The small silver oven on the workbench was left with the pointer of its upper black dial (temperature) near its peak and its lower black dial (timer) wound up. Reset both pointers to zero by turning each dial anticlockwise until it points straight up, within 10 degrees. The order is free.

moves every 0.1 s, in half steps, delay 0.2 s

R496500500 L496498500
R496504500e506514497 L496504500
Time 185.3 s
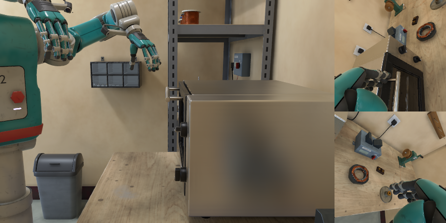C511 R451502373500600500571500430064t510492581i514569582m503570583r492570580l481569568e393468355 L481510434500600500429500570063t510508581i514431582m503430583r492430580l481431568e445479496

R496518500e509538493 L496518500e500512496
R496532499e511556491 L496532500e498522496
R496536499e511558493 L496536500e500530496
R496526500e509546495 L496526500e500524498
Re508526497 L496512500
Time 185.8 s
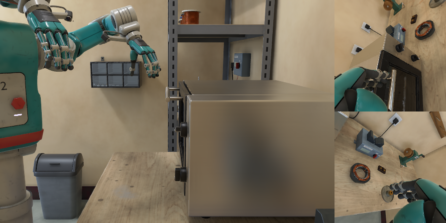C511 R451506373500600500571500430064t510492581i514569582m503570583r492570580l481569568e395475354 L481514434500600500429500570063t510508581i514431582m503430583r492430580l481431568e445481495

hold
R496500500
hold
hold
L499502492503514494500t500494501i500506501m500507500r500507500l500505503
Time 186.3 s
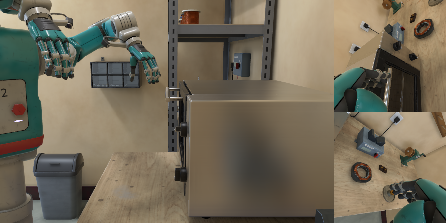C511 R451509373500600500571500430064t510492581i514569582m503570583r492570580l481569568e396481353 L481517434500600500429500570063t510508581i514431582m503430583r492430580l481431568e444484495

L502508482508530487500t500488501i500512501m500512500r500512500l500509504
L502514471513546478500t500487500i500512500m500512500r500512500l500510504
L503518463516558470500t500490500i500510500m500512500r500512500l500510502
L503522457520566463500t500490500i500510500m500511500r500511500l500507501
L500526454523568457500t500493500i500504500m500503500r500507500l500506500
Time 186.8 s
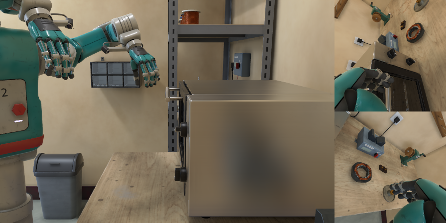C511 R451509373500600500571500430064t510492581i514569582m503570583r492570580l481569568e396481353 L482520430512599506449501586043t510495582i514443583m503442583r492442580l481441572e449486494

L500528452526566452500t502477495i500511498m500506499r500504500l500505500
L498528452528562448500t500494499i500506499m500503499
L498530452532556446500t501482494i500512497m500508498
L498530450535550441500t499509502i500497501m500500501
L498530450541542438500m500498501e542602416
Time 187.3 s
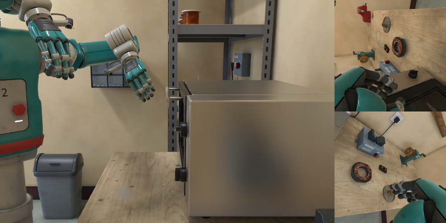C511 R451509373500600500571500430064t510492581i514569582m503570583r492570580l481569568e396481353 L485527417556582507505488599014t511478580i514456582m503452582r492451580l481450572e462498486

L498530450544534436500
L500528450548526434500i500497500
L504528451552520435500
L510528452557512437500
L515528456559504438500
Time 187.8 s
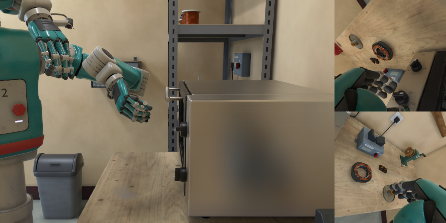C511 R451509372500600500571500430064t510492581i514569582m503570583r492570580l481569568e396481353 L487534404593535507516443580024t510486582i514452583m503452583r492452580l481450572e472521465

L520524463554498447500
L523518471547496456500
L524512481534496470500
L519506490524496481500
L510502497513498490500
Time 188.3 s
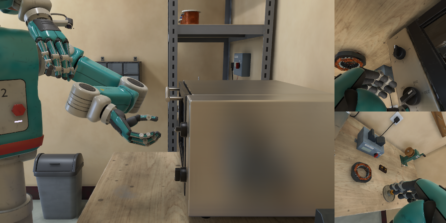C511 R451509372500600500571500430064t510492581i514569582m503570583r492570580l481569568e396481353 L492539394598484509481412544025t510486582i514452583m503451583r492452580l481450572e471529446

L502500500
hold
hold
hold
hold
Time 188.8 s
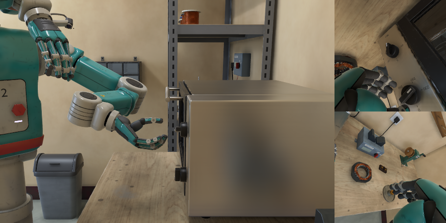C511 R451509373500600500571500430064t510492581i514569582m503570583r492570580l481569568e396481353 L495540393597477509475410536025t510486582i514452583m503451583r492452580l481450572e471529443

L496498500
L494498501
hold
hold
hold
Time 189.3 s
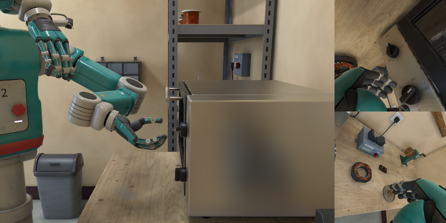C511 R451509372500600500571500430064t510492581i514569582m503570583r492570580l481569568e396481353 L494540393597477509476410536025t510486582i514452583m503451583r492452580l481450572e471529443

L515500504504500500500t500494500i500505500m500505500r500505500l500505500
L529502508508500501500
L531502508t500494500i500505500m500505500r500505500l501505500
L525502505502500500500t500494500i500505500m500505500r500505500l501506500
L514500502t500495500i500505500m500505500r500505500l500506500
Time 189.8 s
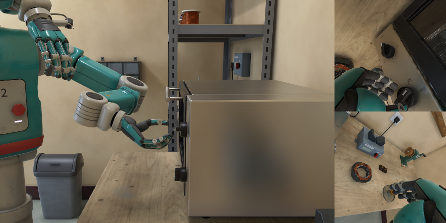C511 R451509372500600500571500430064t510492581i514569582m503570583r492570580l481569568e396481353 L499540394597477508476409533016t510482582i514456583m503456583r492456580l481455572e471528444

L506498499t500494500i500505500m500505500r500506500l500506500
L500498500t500499500i500505500m500505500r500506500l500506500
Lt500496499i500502500m500501500r500505500
Lt502479491i499509496m500505497r500504499
Lt505465477i499517491m501509495r501506497
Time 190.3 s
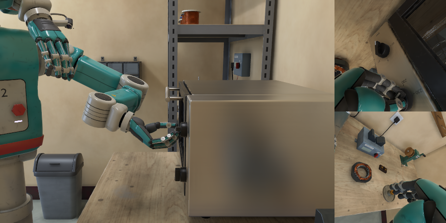C511 R451509372500600500571500430064t510492581i514569582m503570583r492570580l481569568e396481353 L502541394597477508476409533007t510478583i514461583m503461583r491462581l482463572e472527445

L498498500496500499500t508460465i499522486m501512493r501509496
L498498500488500499500t508461466r501508496
L498498500472500499500i499523486
L498500498456500499500t505463467i499524485r502506497
L498500498433500498500
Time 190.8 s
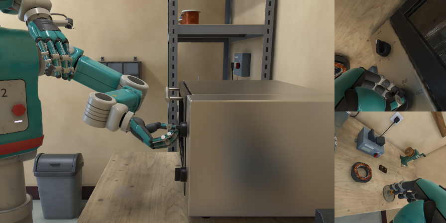C511 R451509372500600500571500430064t510492581i514569582m503570583r492570580l481569568e396481353 L502541394597478510476411539002t512474582i513461583m500463582r491465580l482465572e472527446

L498500498417500498500
L498500498405500500500i499525484r501504498
L498498498399500498500e488518520
L498498498397500499500
L498496498397500499500t503463468m503511493r500504498
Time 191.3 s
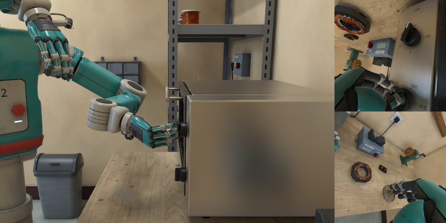C511 R451509372500600500571500430064t510492581i514569582m503570583r492570580l481569568e396481353 L502541393597487521476449582002t513475582i514461583m500463582r492466580l482465572e470531451

L498496498399500498500
L498496498399500498500
L498496500397500501500
L498494500397500501500e481526478
L498494500397500499500
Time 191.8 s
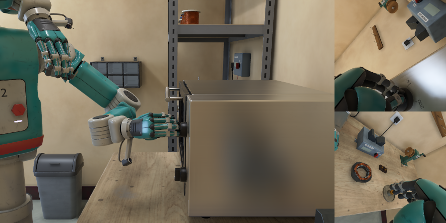C511 R451509372500600500571500430064t510492581i514569582m503570583r492570580l481569568e396481353 L502541391597510521476543587003t513474582i513461583m502462582r492465580l482465572e465538454

L498494502397500499500
L499494504397500501500t503463469m501513494r501506497
L499494504397500501500
L499494504397500501500
L497496506397500501500e482508456
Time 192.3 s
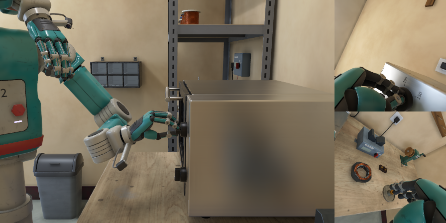C511 R451509372500600500571500430064t510492581i514569582m503570583r492570580l481569568e396481353 L502540391597523504476596517003t512475582i514461582m503462582r491464580l482465572e459545448

L497496506397500501500
L497496506397500501500i499523485m499513493
L497498508397500501500
L497500508399500500500
L497500508409500501500
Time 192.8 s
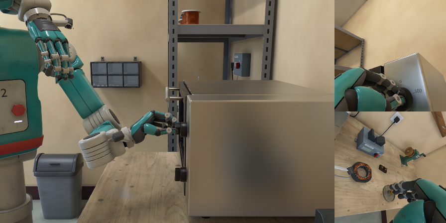C511 R451509372500600500571500430064t510492581i514569582m503570583r492570580l481569568e396481353 L502538391597518485476577440003t511475582i514462582m504462583r491464580l482465572e453548438

L497502506424502501500
L497502504440502501500
L499500504454500500500
L496500502466500500500
L496502502476500501500t503462468i499522487
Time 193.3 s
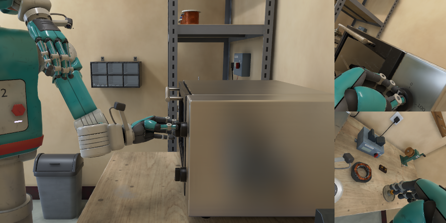C511 R451509372500600500571500430064t510492581i514569582m503570583r492570580l481569568e396481353 L502538393597502476476511404003t512475582i514462582m503462582r491465580l482465572e449549432

L498502502488502501500
hold
hold
hold
L496502500502500502500t500476488i499511495m500507497r501504499
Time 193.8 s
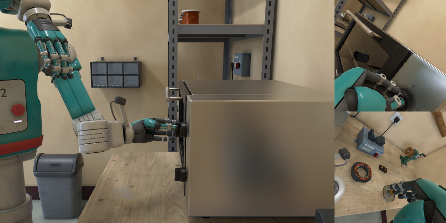C511 R451509372500600500571500430064t510492581i514569582m503570583r492570580l481569568e396481353 L502538393597499476476497403003t510476582i514463582m503462583r491463580l482465572e448549431

L494502501504502501500t500501500i500501500m500501500r500501500
L490502501504502501500t500502500i501498500m500498500r500498500l500498500
L486500500t500504499i501496500m500496500r500496500l500496500
L478500499502500500500t500510498i501489500m500489499r500491500l500487500
L472502499504500500500t500510499i500488500m500490500r500491500l500488500
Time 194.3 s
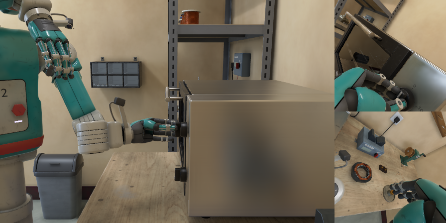C511 R451509372500600500571500430064t510492581i514569582m503570583r492570580l481569568e396481353 L501538393597500476476499403007t510479583i513462582m502461583r491462580l482465572e448549431

L469504498520500500500t500506500i500493500m500495500
L471506498542500501500i500499500l500495499
L480508499572500499500e512498515
L488508499595500500500t500499500r501499500l500499500e513500523
L494508501603500501500e507504525
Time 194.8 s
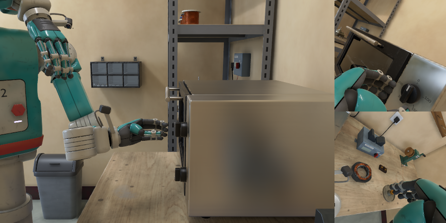C511 R451509372500600500571500430064t510492581i514569582m503570583r492570580l481569568e396481353 L495540392597504476476515404027t510488582i514451582m502452583r491452580l482451572e446551432

L496508500605500501500e508504531
L496510500607500499500
L496512500607500501500
L496514500605500501500
L496514500605500501500
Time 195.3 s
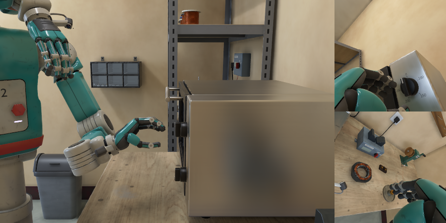C511 R451509372500600500571500430064t510492581i514569582m503570583r492570580l481569568e396481353 L494543392597522491476590463025t510487582i514452582m502452583r492451580l482450572e449551440

L498516500607500501500
L498516500607500499500e524484531
L496516500605500499500e525482525
L496516502605498499500e523482521
L496518502607498501500
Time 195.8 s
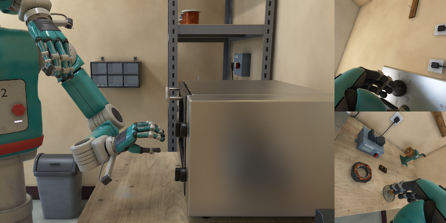C511 R451509372500600500571500430064t510492581i514569582m503570583r492570580l481569568e396481353 L493548392597520513476581553025t510487582i514452582m502452583r492451580l482450572e453549450

L498518502607498501500
L498518502607500501500
L496516502607500499500
L496516502605500499500e520482483
L498516502605500501500
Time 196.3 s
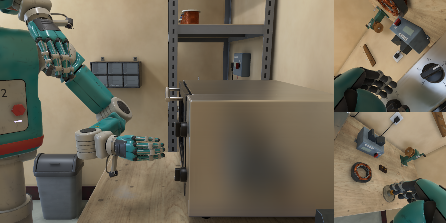C511 R451509373500600500571500430064t510492581i514569582m503570583r492570580l481569568e396481353 L493552393597503524475512596025t510487582i514452582m502452583r492451580l482450572e458545454

L498516502607500501500
L496516502607500501500
L496516502607500499500
L498514502607500499500
L498512502607500501500
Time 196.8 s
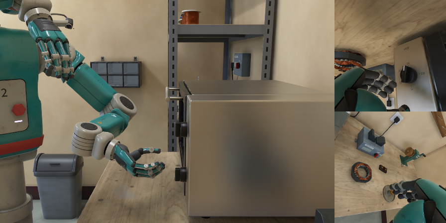C511 R451509372500600500571500430064t510492581i514569582m503570583r492570580l481569568e396481353 L493557393597480514476421557025t510487582i514452582m502452583r492451580l482450572e462541449

L498512500605498501500
L498512500605500499500
L498510500605500499500
L498508502605500501500
L498506500605500501500
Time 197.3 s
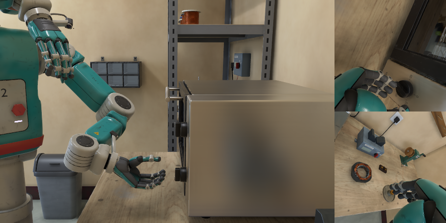C511 R451509372500600500571500430064t510492581i514569582m503570583r492570580l481569568e396481353 L494560393597477491475409466025t510487582i514452582m502452583r492451580l482450572e462539437

L500506500607500499500e466520470
L500506500605500499500e453536482
L496506502599498502500e460530487
L498504502587500501500
L500502502569500502500e484506488
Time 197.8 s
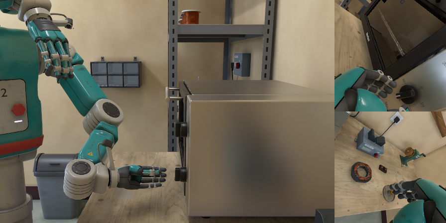C511 R451509372500600500571500430064t510492581i514569582m503570583r492570580l481569568e396481353 L494563392597493477476475406025t510487582i514452582m502452583r492451580l482450572e456542429

L500500500548500500500
L498500502526500499500
hold
hold
hold
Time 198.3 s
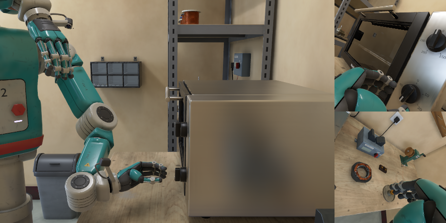C511 R451509372500600500571500430064t510492581i514569582m503570583r492570580l481569568e396481353 L494564392597505476476521405025t510487582i514452582m502452583r492451580l482450572e452544427

hold
hold
hold
hold
L515494506t500496500i500504500m500505500r500505500l500505500
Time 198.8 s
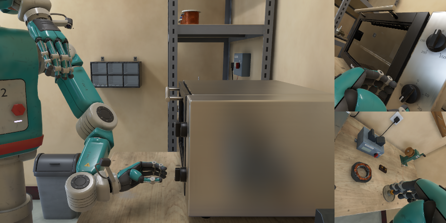C511 R451509372500600500571500430064t510492581i514569582m503570583r492570580l481569568e396481353 L494564392597504476476520405025t510487582i514452582m502452583r492451580l482450572e452544427

L531490508500498500500
L533492506i500504500m500505500r500505500l500505500
L525494505t500497500i500504500m500505500r500505500l500505500
L514496502t500497500i500504500m500505500r500505500l500505500
L506496503t500497500i500504500m500505500r500505500l500506500
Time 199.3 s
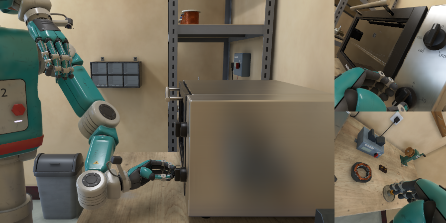C511 R451509372500600500571500430064t510492581i514569582m503570583r492570580l481569568e396481353 L500563393597505477477520405017t510483582i514455582m502457583r492456580l482455572e454543427

Lt500497500i500504500m500505500r500505500l500506500
L498498502t500497500i500504500m500505500r500505500l500506500
Lt500498500i500504500m500501499r500506500
L498498500498500500500t500501500i500504500r500501500
L498498500494500501500i500504500r500500499
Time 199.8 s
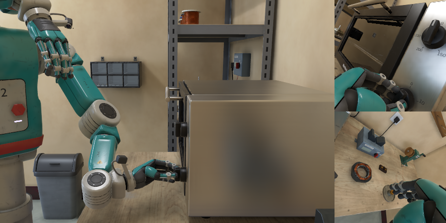C511 R451509372500600500571500430064t510492581i514569582m503570583r492570580l481569568e396481353 L502563393597504477477520405008t510480582i514462583m502463583r492463581l481464572e454542427

L498498502488500499500t501483494i499508497m501506498r500505498l501502500
L498498502472502499500t504468482i499516490m501511495r501506497
L498500502452502500500t507461470i499522485m501514493r501507497
L497500504430500501500i499520486m501514492r501509496
L497502504411500499500i499520487r501507496l500501500
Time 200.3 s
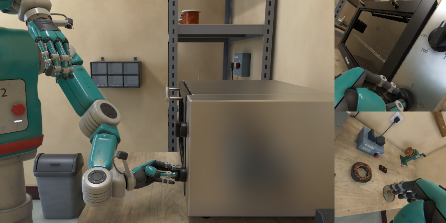C511 R451509372500600500571500430064t510492581i514569582m503570583r492570580l481569568e396481353 L502563393597501476476506403004t510479582i513465582m502463583r492464581l482467572e455542427

L497502504399500498500m501514492r501508496
L497502504393500497500
L497502504393500497500
L496502502393500497500
L496502502393500497500
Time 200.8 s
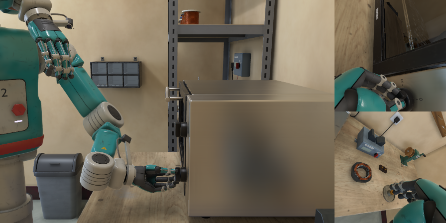C511 R451509372500600500571500430064t510492581i514569582m503570583r492570580l481569568e396481353 L502564394597485482477437426004t510478582i514465582m503464583r491464580l482468572e455545433

L498502502391502497500
L498502500391502497500
L498500500393500497500
L498500500393500499500t508463470i499520488m501515491
L498500500391500497500
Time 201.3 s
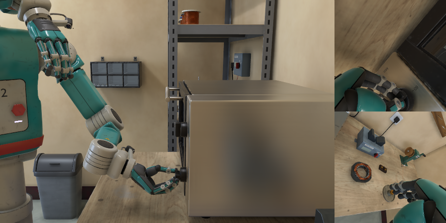C511 R451509372500600500571500430064t510492581i514569582m503570583r492570580l481569568e396481353 L502565394597476505476405520004t509478581i514465582m502463583r490464580l482468572e454548443

L498498500391500497500
L498498500395500499500t508464471i499521487m501516490r503509496
L498498502405500500500
L498498502419498498500
L499500504437498498500
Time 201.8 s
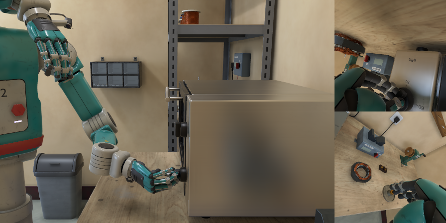C511 R451509372500600500571500430064t510492581i514569582m503570583r492570580l481569568e396481353 L502566392597491522476463590004t510477581i514464583m503463583r491463581l482468572e449552451

L499500504451500498500
L499500506466500500500
L499502506476498501500
L499502506488498499500m501518489
hold
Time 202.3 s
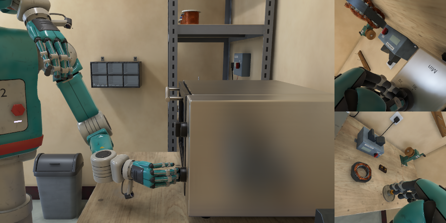C511 R451509372500600500571500430064t510492581i514569582m503570583r492570580l481569568e396481353 L502565392597502524476508597004t510477581i514464582m502462583r492462581l482468572e445554451

hold
L497502506502498500500t506470481i499516491m501514492r500508497
L495502507504498501500t502488496i500506498m500505498r500503499
L491502507504498501500t500501500i500499500m500499500r500499500l500499500
L485500508504498500500t500503500i500497500m500497500r500497500l500497500
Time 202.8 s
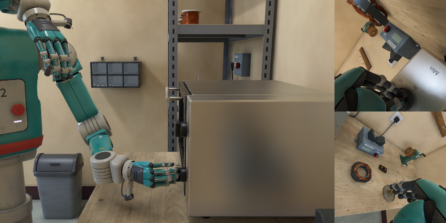C511 R451509372500600500571500430064t510492581i514569582m503570583r492570580l481569568e396481353 L502566392597502524476511597004t509477581i514464583m502462583r492462581l482468572e445554451

L473498507506498499500t500505499i500496499m500496499r500496499l500495500
L459492507508498499500t500516501i500485499m501487498r500484498l500480500
L444486505518500500500t501517501i499480499m501481498r501485499l499477500
L438480502528500501500i500485500m500486499l500481499
L444476501534500500500i500495500m500495500r500495499l501490499
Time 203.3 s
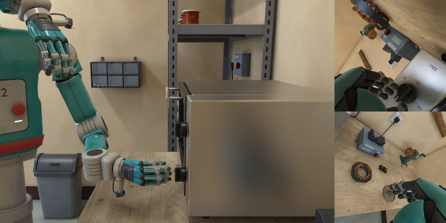C511 R451509373500600500571500430064t510492581i514569582m503570583r492570580l481569568e396481353 L495564393597501525475505597026t509487582i514452583m503451583r492449581l481456573e442555452

L454472500536500500500t500502500
L466476500528500501500
L480482500518500500500
L490490501510500499500
hold
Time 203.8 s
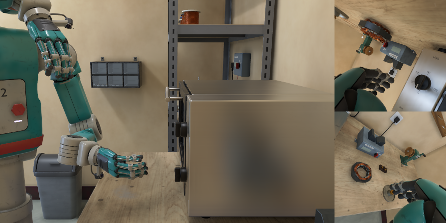C511 R451509372500600500571500430064t510492581i514569582m503570583r492570580l481569568e396481353 L484559393597495524476480595045t510497582i514442583m503442583r492441580l482441572e437556454

hold
hold
hold
hold
hold
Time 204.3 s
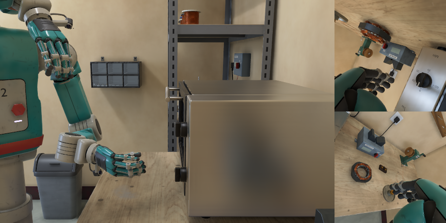C511 R451509372500600500571500430064t510492581i514569582m503570583r492570580l481569568e396481353 L483558393597494524476476594044t510497582i514442583m503442583r492441580l482441572e437556454

hold
hold
hold
hold
hold
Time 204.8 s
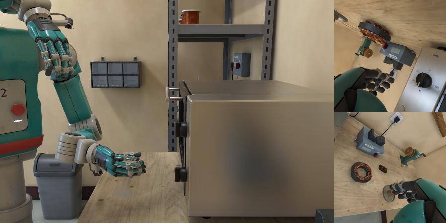C511 R451509372500600500571500430064t510492581i514569582m503570583r492570580l481569568e396481353 L483558393597494524476476594044t510497582i514442583m503442583r492441580l482441572e437556454

hold
hold
hold
hold
hold
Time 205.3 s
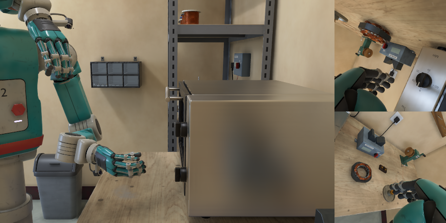C511 R451509372500600500571500430064t510492581i514569582m503570583r492570580l481569568e396481353 L483558393597494524476476594044t510497582i514442583m503442583r492441580l482441572e437556454

done
